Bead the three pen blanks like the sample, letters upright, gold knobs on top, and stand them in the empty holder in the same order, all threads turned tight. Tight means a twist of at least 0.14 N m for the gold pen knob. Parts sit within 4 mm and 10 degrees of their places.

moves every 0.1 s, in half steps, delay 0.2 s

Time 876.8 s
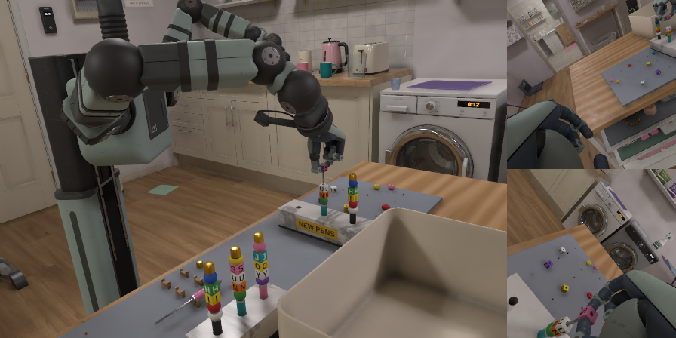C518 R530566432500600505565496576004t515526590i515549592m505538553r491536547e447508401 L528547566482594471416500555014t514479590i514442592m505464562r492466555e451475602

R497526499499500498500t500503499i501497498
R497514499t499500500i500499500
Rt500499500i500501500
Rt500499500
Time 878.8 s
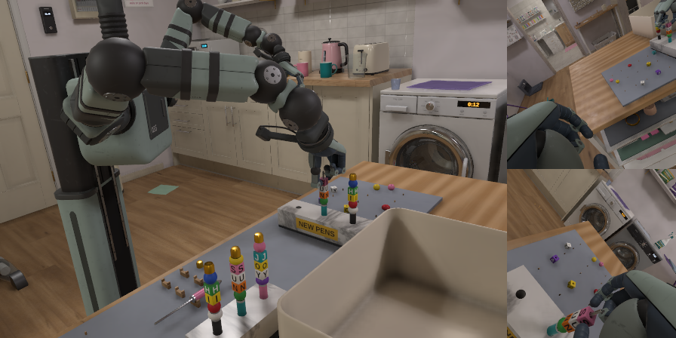C518 R530573432500600505564496576013t514521590i515558591m505536562r492534555e448508401 L528547566482594471416500555014t514479590i514442592m505464562r492466555e451475602

Re509470524
Re510470526
Re513474527
Re516476528
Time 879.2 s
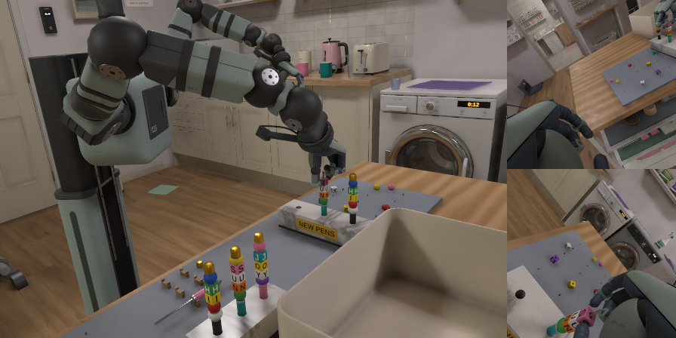C518 R530573432500600505564496576013t514521590i515558591m505536562r492534555e448500405 L528547566482594471416500555014t514479590i514442592m505464562r492466555e451475602

Re519478531
R498498501e520480532
Re523484533
Re525488534
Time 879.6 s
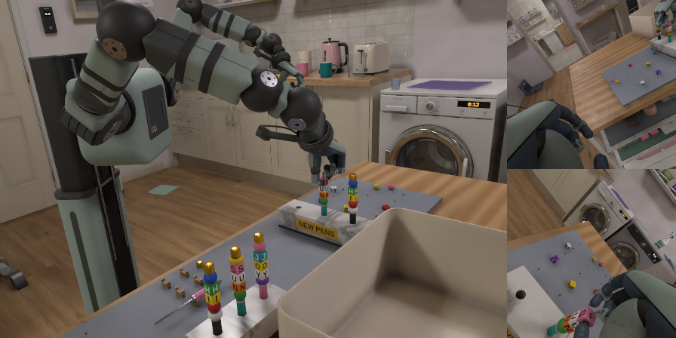C518 R530572432500600505565496576013t514521590i515558591m505536562r492534555e451494411 L528547566482594471416500555014t514479590i514442592m505464562r492466555e451475602

Re526490536
Re529494537
Re531500536
Re531504536
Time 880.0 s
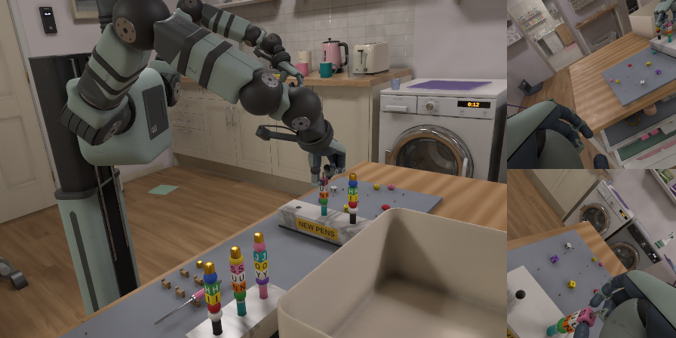C518 R530572432500600505565496576013t514521590i515558591m505536562r492534555e455490419 L528547566482594471416500555014t514479590i514442592m505464562r492466555e451475602

Re533506535
Rt500499500i500501500e533510535
R507484492t499497500i499502500
R522466476
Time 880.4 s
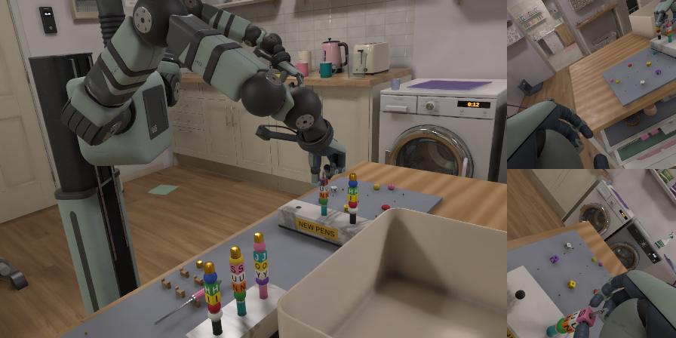C518 R530572432500600505565496576013t514521590i515558591m505536562r492534555e461490427 L528547566482594471416500555014t514479590i514442592m505464562r492466555e451475602

R497458453503508501500t500498500e488504475
R450466433505520502500i500501500
R415478421506526504500
R398488414506530504500
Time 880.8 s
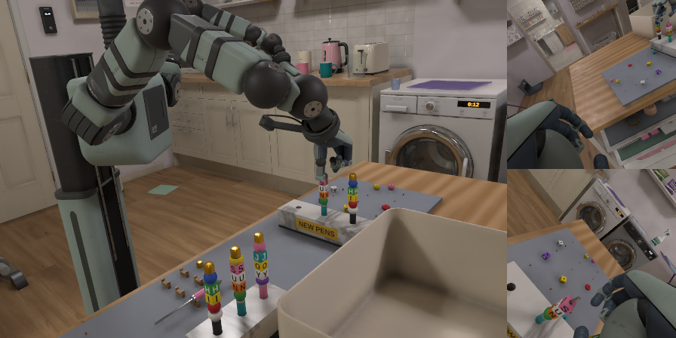C518 R531566426500600506568496573017t514519590i514560591m505536562r492534555e462491427 L528547566482594471416500555014t514479590i514442592m505464562r492466555e451475602

R397496410506532504500
R398502407506532504500
R398502407507530505500e447494463
R396500408507530505500e447498463
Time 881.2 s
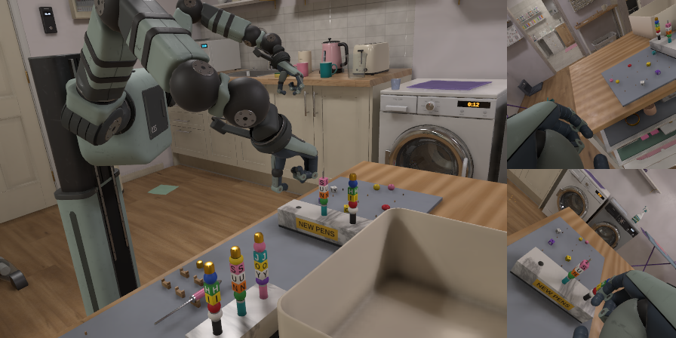C518 R510564407500599511583494556017t514518591i514560591m505536562r492534555e449483421 L528547566482594471416500555014t514479590i514442592m505464562r492466555e451475602

R396500408507530505500
R397500410506530504500
R398502409506530504500
R399506411506530504500e452524461
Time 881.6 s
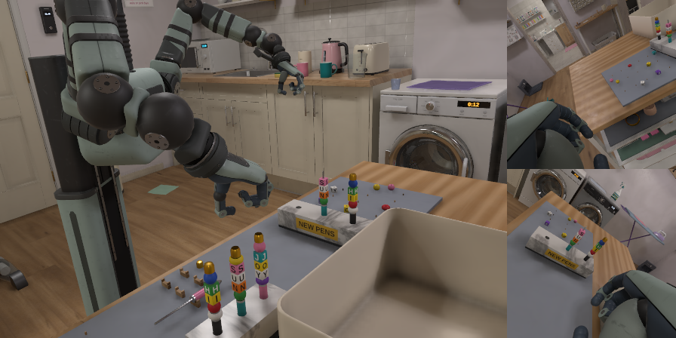C518 R488564387499599516593495535017t514518591i514560591m505536562r492534555e436482413 L528547566482594471416500555014t514479590i514442592m505464562r492466555e451475602

R400520413505530506500e459536457
R404538415505530506500e464548453
R411558421506528504500e461562448
R415576425504526503500
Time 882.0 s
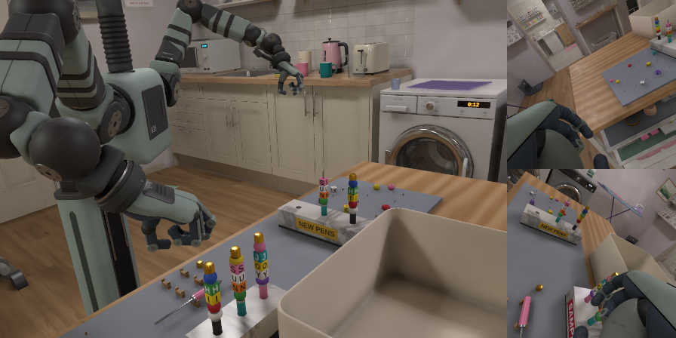C518 R467567367501598521599497513017t514518591i514560591m505536562r492534555e425487404 L528547566482594471416500555014t514479590i514442592m505464562r492466555e452475602

R422586431504524503500
R428586437504522503500e457594456
R440572449504520503500
R457552465502514504500
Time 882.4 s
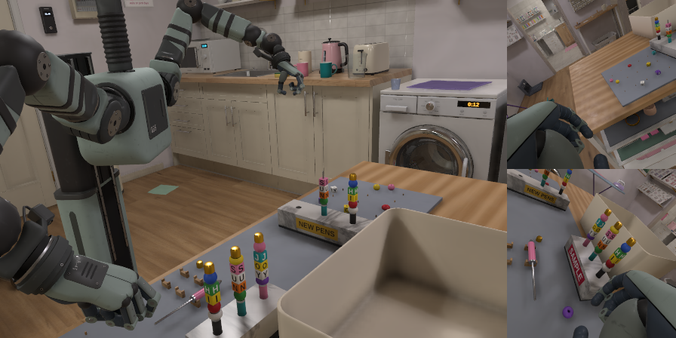C518 R450584351503597524600498494017t514518591i514560591m505536562r492534555e415502393 L528547566482594471416500555014t514479590i514442592m505464562r492466555e452475602

R476528483501508502500
hold
R498498501
hold
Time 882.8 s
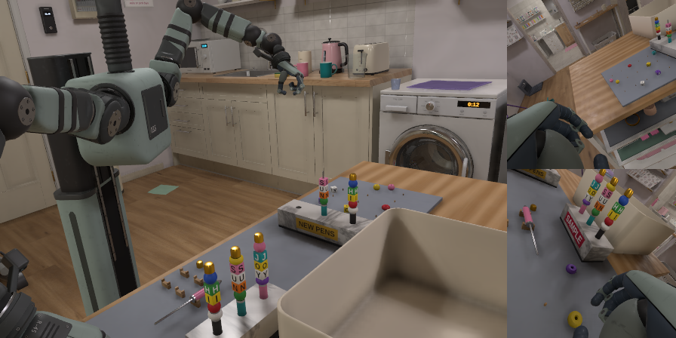C518 R442594345504596526599500485017t514518591i514560591m505536562r492534555e408516388 L528547566482594471416500555014t514479590i514442592m505464562r492466555e452475602

hold
hold
R503514505
R507528510
R507532510
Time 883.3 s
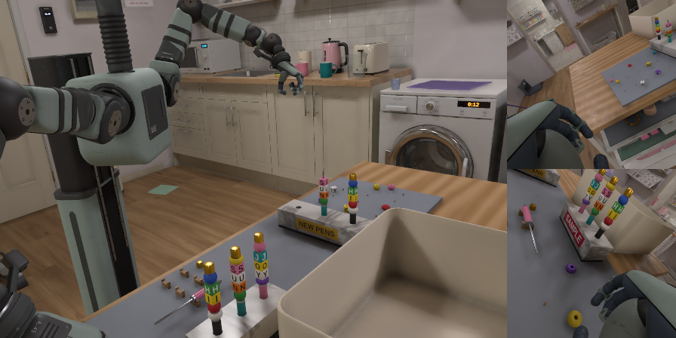C518 R442593344504597526599500485017t514518591i514560591m505536562r492534555e408517388 L528547566482594471416500555014t514479590i514442592m505464562r492466555e452475602

R503526505
R499514503
hold
hold
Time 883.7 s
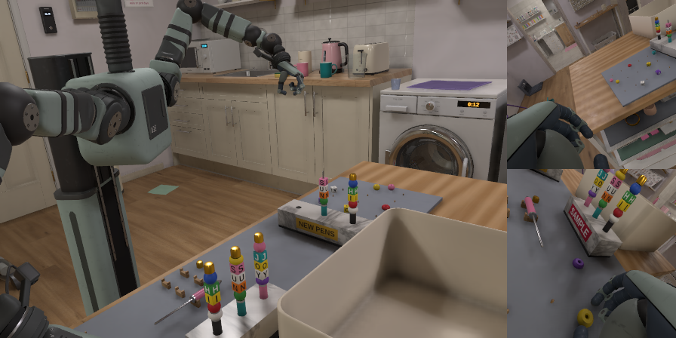C518 R444600346503597526599500485017t514518591i514560591m505536562r492534555e409519387 L528547566482594471416500555014t514479590i514442592m505464562r492466555e452475602

Rt500502500i500499500
Rt500505500i500495500
hold
Ri500495500
Ri500495500
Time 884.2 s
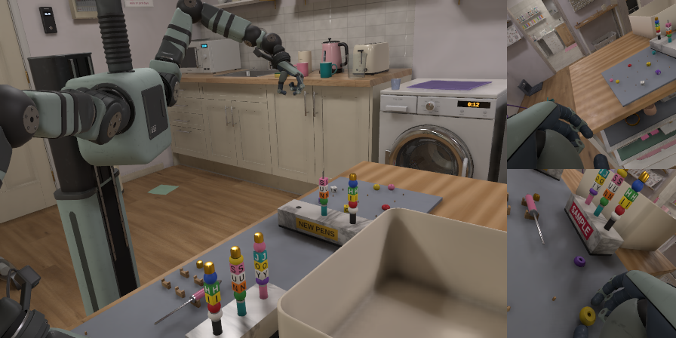C518 R444600346503597526599500485015t514520590i514559591m505536562r492534555e409519387 L528547566482594471416500555014t514479590i514442592m505464562r492466555e452475602

Rt500502500i501495500
Rt500502500i500495500
Rt500503500i500495500
Rt500500499i500499499
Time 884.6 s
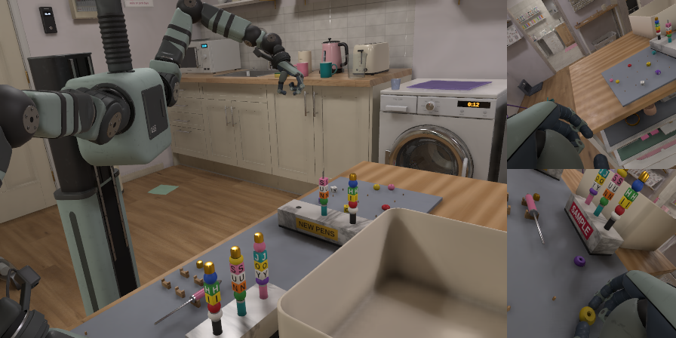C518 R444600346503597526599500485009t514523590i515553592m505536562r492534555e409519387 L528547566482594471416500555014t514479590i514442592m505464562r492466555e452475602

Rt500503499i500497498m500500499r500500499
Rt500505498i501495497m500500497r500500497
Ri501496498
Ri501496499m500500497
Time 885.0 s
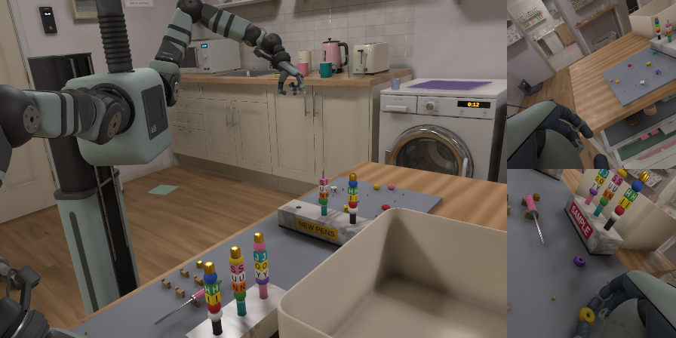C518 R444600346503597526599500485008t514523590i515551591m505536562r492534555e409519387 L528547566482594471416500555014t514479590i514442592m505464562r492466555e452475602

Ri501496499m500500497r500500498
Rr500500498
Rt501504499i501495498m500500497r500500498
Rr500500498
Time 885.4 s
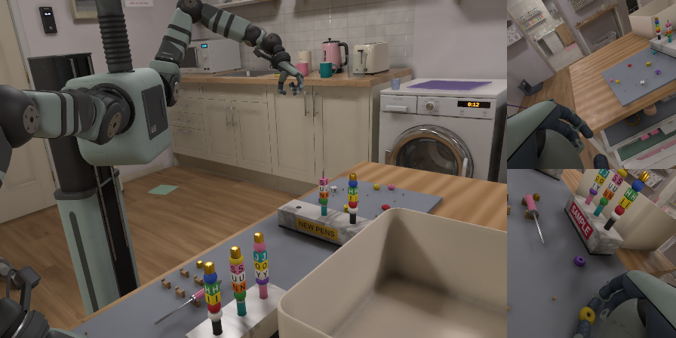C518 R444600346504597526599500485006t514525590i515551592m505536558r492534552e409519387 L528547566482594471416500555014t514479590i514442592m505464562r492466555e452475602

Rm500500497r500500498
Rr500501498
Rt500505498m500501498r500501498
R500500504
Ri500494497r500501499
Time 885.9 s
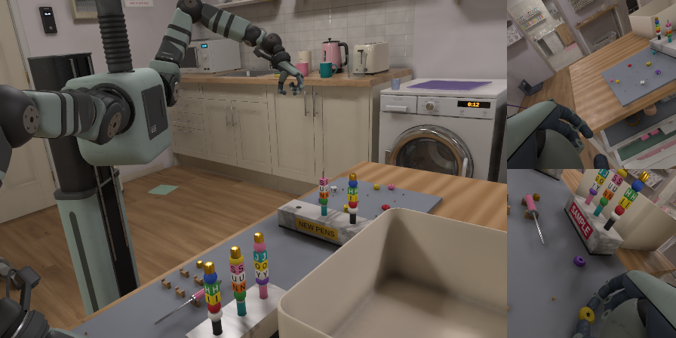C518 R444600346504597526599500485006t515525590i516550592m505536554r492535549e409519387 L528547566482594471416500555014t514479590i514442592m505464562r492466555e452475602

Rm500501499
Rt501506498r500501499
hold
R498494501
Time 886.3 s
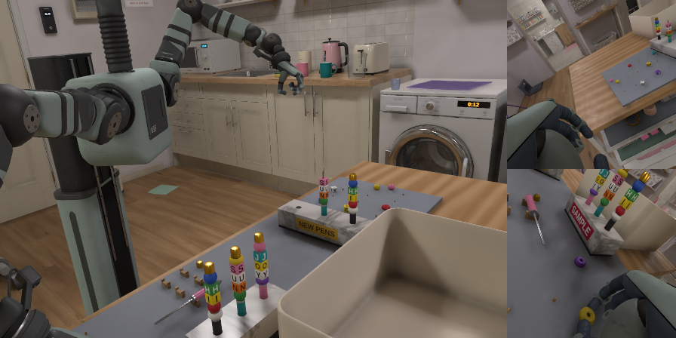C518 R444600346504597526599500485006t515525590i515550591m505538553r492536547e409519387 L528547566482594471416500555014t514479590i514442592m505464562r492466555e452475602

R498484501
R503470507
R512456516
R534450533
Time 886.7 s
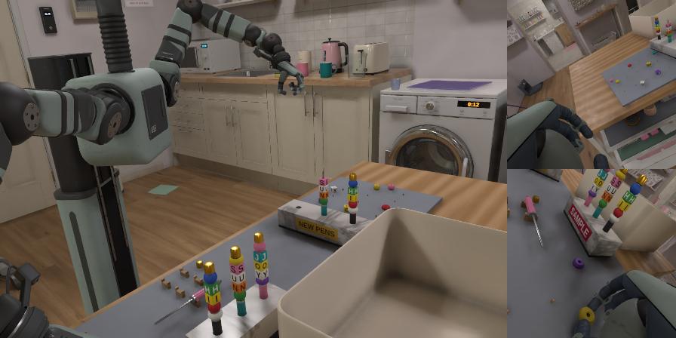C518 R444599346503597526599500485006t515525590i515550591m505538552r492536547e410518387 L528547565482594471416500555014t514479590i514442592m505464562r492466555e452475602

R558456556
R576466574
R581470581
R581470581
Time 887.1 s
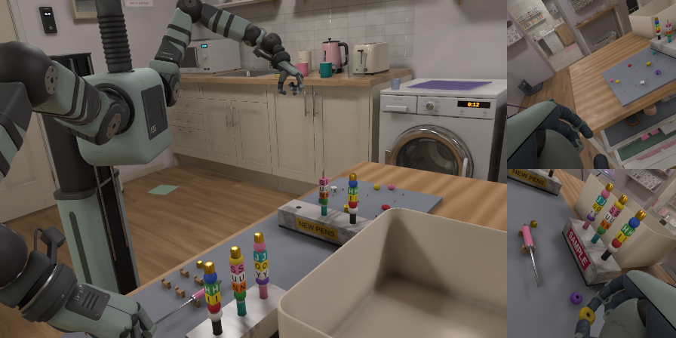C518 R453590355504597526599500485006t515525590i515550591m505538552r492536547e417506391 L528547566482594471416500555014t514479590i514442592m505464562r492466555e452475602

R580468579499500498500
R580468579
R580470579
R583470580e556464562
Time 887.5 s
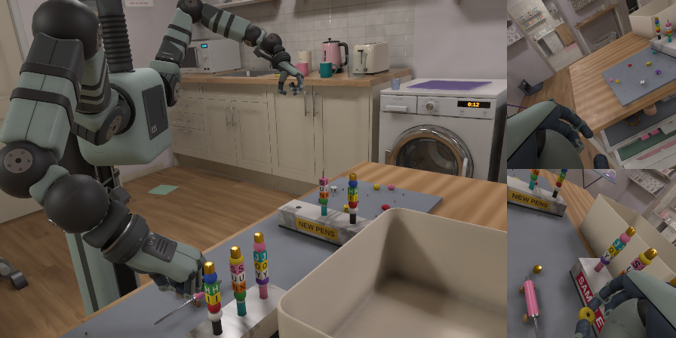C518 R471584372504597525599500485006t515525590i515550591m505538552r492536547e432493402 L528547566482594471416500555014t514479590i514442592m505464562r492466555e452475602

R583470580e554468565
R580470579e546472567
R580468579e539474568
R580468579e537478569
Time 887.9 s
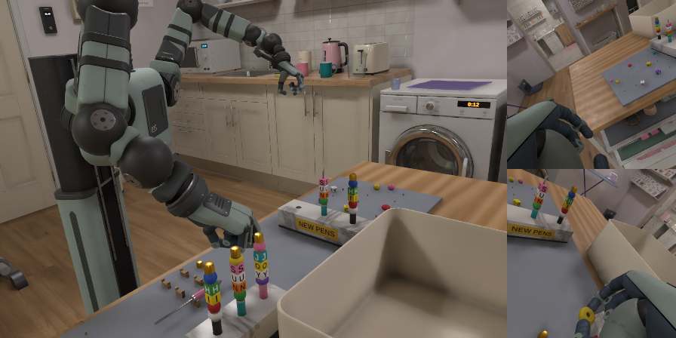C518 R489578389504597525599500485006t515525590i515550591m505538552r492536547e444484415 L528547566482594471416500555014t514479590i514442592m505464562r492466555e452475602

R580470579
R580470579
R582470578
R581470576501500497500
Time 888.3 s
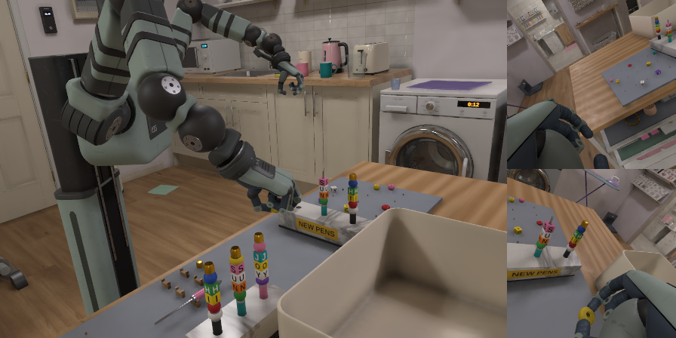C518 R506572406504597525599500485006t515525590i515550591m505538552r492536547e452479430 L528547566482594471416500555014t514479590i514442592m505464562r492466555e451475602

R578472574
R566474564
R548480550
R527488529
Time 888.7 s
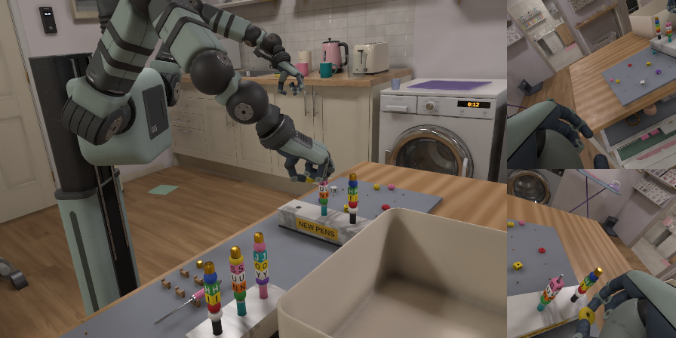C518 R523566422504597525599499486006t515525590i515550591m505538552r492536547e457477444 L528547566482594471416500555014t514479590i514442592m505464562r492466555e451475602

R510494511
hold
hold
R497500499
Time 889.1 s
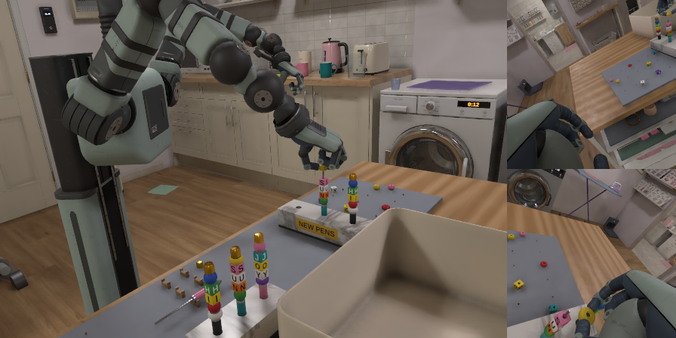C518 R529564428504597525599499485006t515525590i515550591m505538552r492536547e458477449 L528547566482594471416500555014t514479590i514442592m505464562r492466555e451475602

hold
R496500497
R496500495
hold
hold
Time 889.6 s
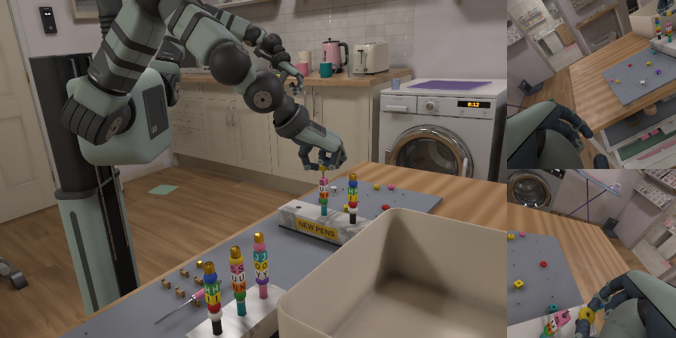C518 R529564427505597525599499485006t515525590i515550591m505538552r492536547e458478449 L528547566482594471416500555014t514479590i514442592m505464562r492466555e451475602

hold
R500502513
R503506525501500502500
R503508525
R502508517
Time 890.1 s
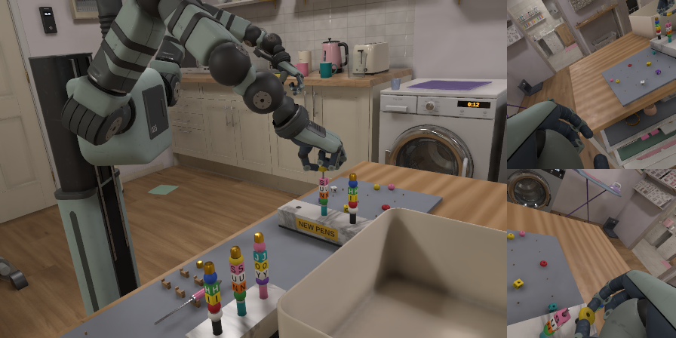C518 R529565428505597525599499485006t515525590i515550591m505538552r492536547e458478449 L528547566482594471416500555014t514479590i514442592m505464562r492466555e451475602

R499510507502500499500
R498512501
R497516499
R497516499t500504498i501495498
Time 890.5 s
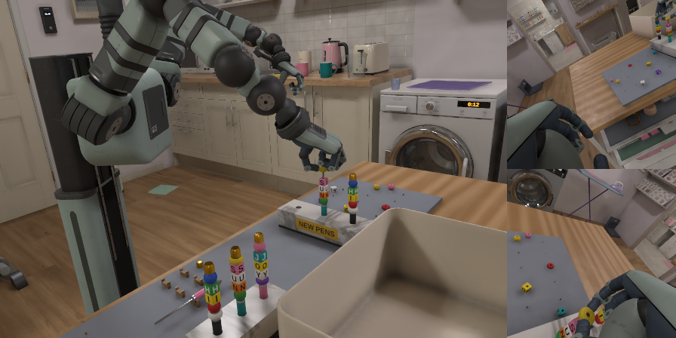C518 R529567432504596526599500485006t515525590i515550591m505538552r492536547e459478451 L528547566482594471416500555014t514479590i514442592m505464562r492466555e451475602

R497510499t500502499i500498499
Rt500499500i500501500
R499500498
Rt500499500i500501500
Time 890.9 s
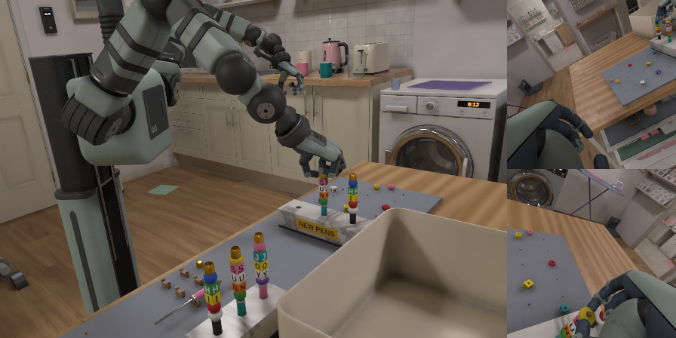C518 R529570432504596526599500486006t515525590i515550592m505538552r492536547e461480451 L528547566482594471416500555014t514479590i514442592m505464562r492466555e451475602

Rt500499500
Rt500496500i500503499
Rt499492500i499508499m500499503r500499502
Ri499508500m500499506r500499504
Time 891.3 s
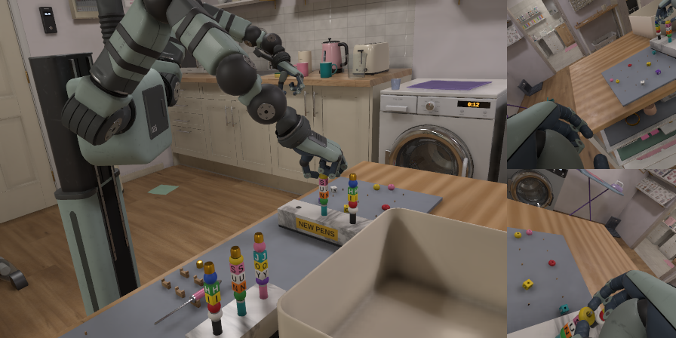C518 R530570432504596526599500486009t515524591i515552592m505538552r492536547e461480450 L528547566482594471416500555014t514479590i514442592m505464562r492466555e451475602

Rt499497500m500499507r500499504
Rt500501500m500499506r500499505
Rt500502500m500500504r500499505
Rm500500503
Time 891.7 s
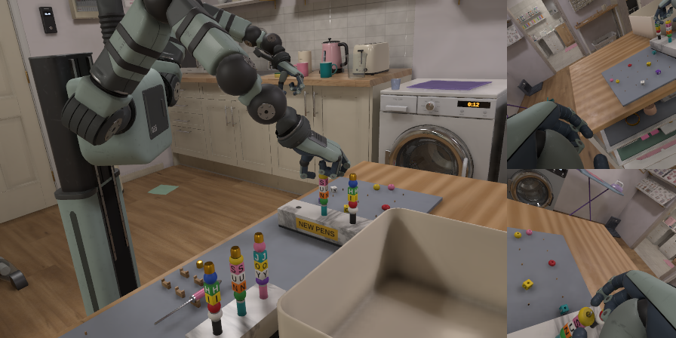C518 R530570432504596526599500486019t514516591i514560591m505537557r492535550e461480450 L528547566482594471416500555014t514479590i514442592m505464562r492466555e451475602

hold
Rr500500501
R496496497t500502500i500498500
R490486480t500501500i500499500
R476480460t500503499i501496499m500500499r500500499
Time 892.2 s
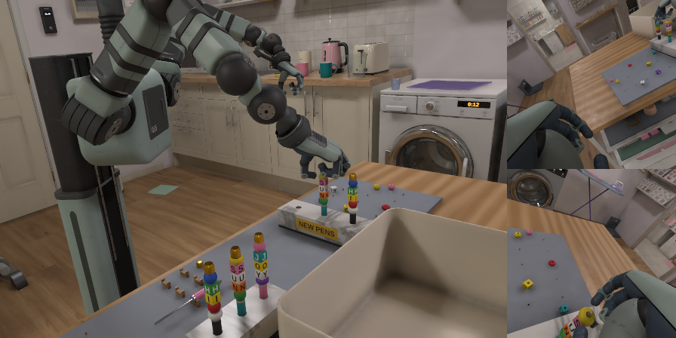C518 R530570432504596526599500486017t514518591i514561592m505536562r492534555e461480450 L528547566482594471416500555014t514479590i514442592m505464562r492466555e451475602

R443500456504500498500t500502500i500498500m500500501r500500501
R409528459506500499500t500501499i500498499m499500500r500499500e484498457
R393544463508500498500t500499500i500500501m500500501r500500501e484502448
R388548465508500498500t500499500i500499500
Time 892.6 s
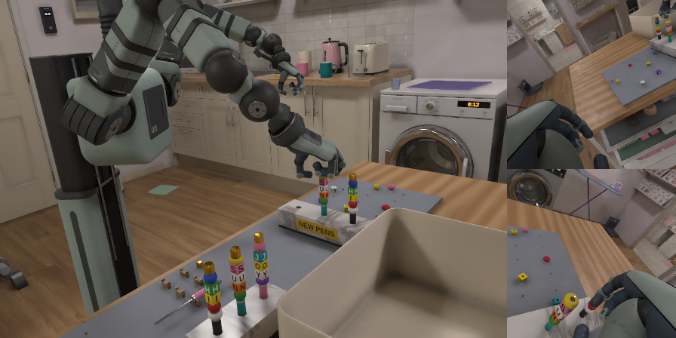C518 R524568426504596527599500485014t514520590i514558591m505536562r492534555e458478446 L528547566482594471416500555014t514479590i514442592m505464562r492466555e451475602

R386550466509500500500t500502499i500497499m500500499r500500499
R386550466509500500500t500500501i500499500m500501500r499500500
R386550466509500500500t500501500i500501500m500501500r500499500
R386550466509498500500t500500501m500500501r500500501
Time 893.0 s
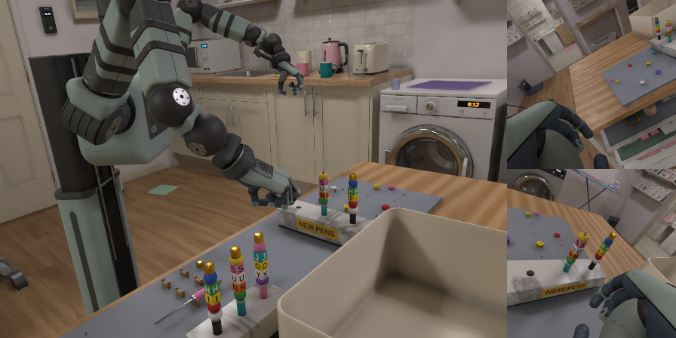C518 R501578418505594533599499485013t514520590i514557591m505536562r492534555e453479433 L528547566482594471416500555014t514479590i514442592m505464562r492466555e451475602

R389550467508498498500
R397544470506500499500
R418534477504500500500
R447522486504500500500
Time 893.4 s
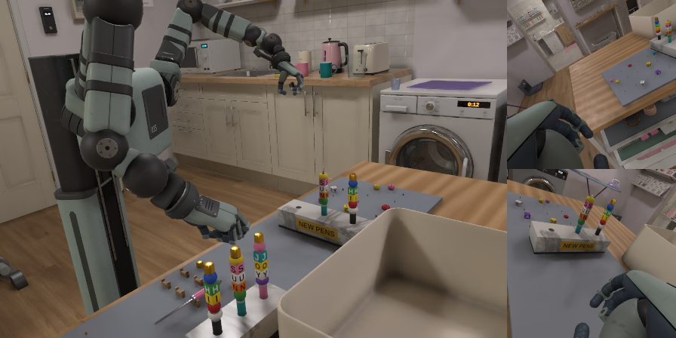C518 R477589411506592539599499486013t514521591i514557591m505537563r492533556e444486414 L528547566482594471416500555014t514479590i514442592m505464562r492466555e452475602

R472512493
hold
hold
hold
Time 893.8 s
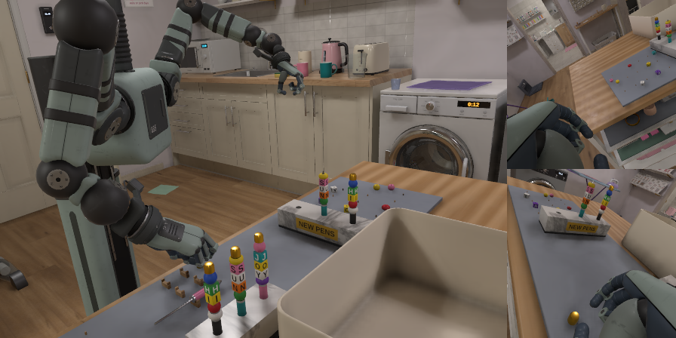C518 R465594407507591542599500485013t514521591i514558591m505537563r492534556e438491405 L528547566482594471416500555014t514479590i514442592m505464562r492466555e452475602

hold
hold
R501498502
R501496502
hold
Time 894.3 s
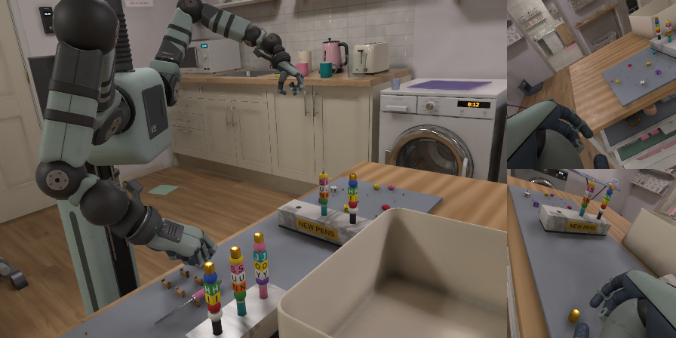C518 R465594407506591542599500485013t514521591i514558591m505537563r492534556e438491405 L528547566482594471416500555014t514479590i514442592m505464562r492466555e452475602

hold
hold
R503510507
R510522515
R508526516
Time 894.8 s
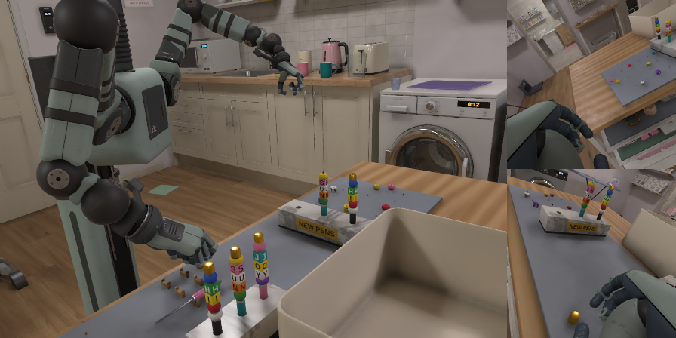C518 R465594407506591542599500485013t514521591i514558591m505537563r492534556e438491405 L528547566482594471416500555014t514479590i514442592m505464562r492466555e452475602

R505522511
R503520505
R499516503
R498510501
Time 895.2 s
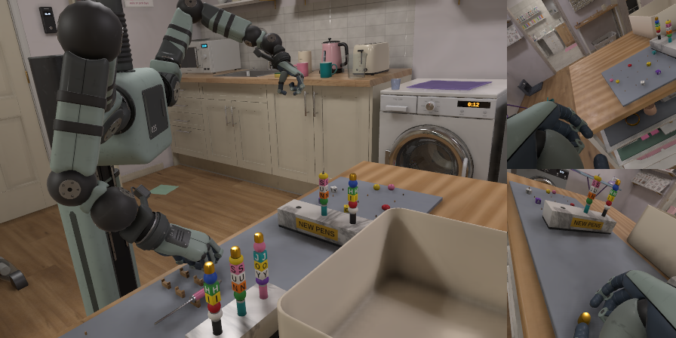C518 R467599410506591542599500485013t514521591i514558591m505537563r492534556e440495404 L528547566482594471416500555014t514479590i514442592m505464562r492466555e452475602

hold
hold
Rt500503500i500497500
Rt499505501i500496501
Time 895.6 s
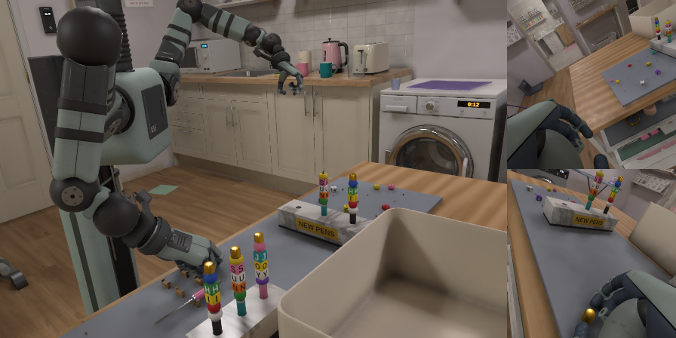C518 R467601410506591542599500485012t515522590i514558591m505537563r492534556e440496402 L528547566482594471416500555014t514479590i514442592m505464562r492466555e452475602

R498504501500500500500
Rt500504500i501496500
R500504500i501495500
Ri501495500
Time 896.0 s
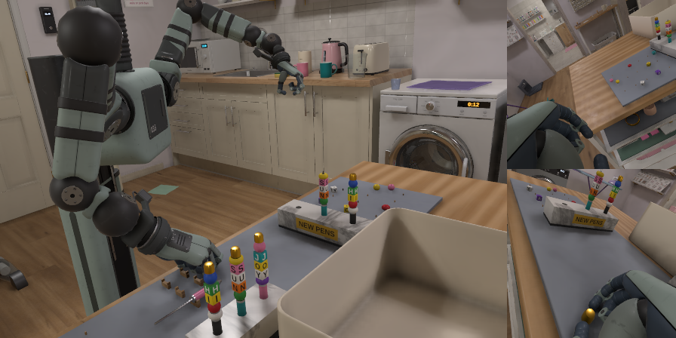C518 R467601410506591542599500486010t515523591i514555592m505536563r492534556e440496403 L528547566482594471416500555014t514479590i514442592m505464562r492466555e452475602

Rt499498500i500495500
Ri500495500
Ri500495500
Ri500495500
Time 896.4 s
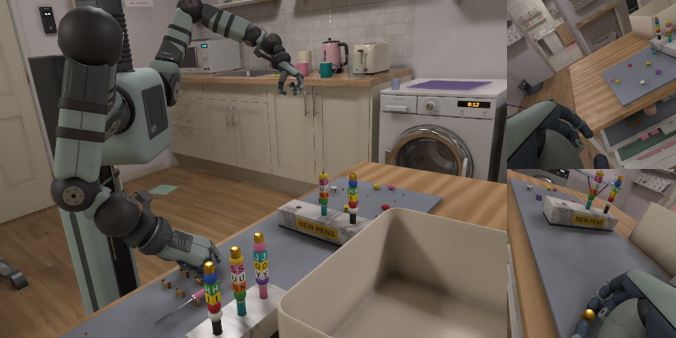C518 R468601410506591542599500486007t515523590i515550592m505536563r492534556e440496403 L528547566482594471416500555014t514479590i514442592m505464562r492466555e452475602

Ri501495500
Ri501495500
Rt499501500i500499499
Rt499503499i500498498m500500499r500500499
Rt500506499i501496497m500500497r500500497
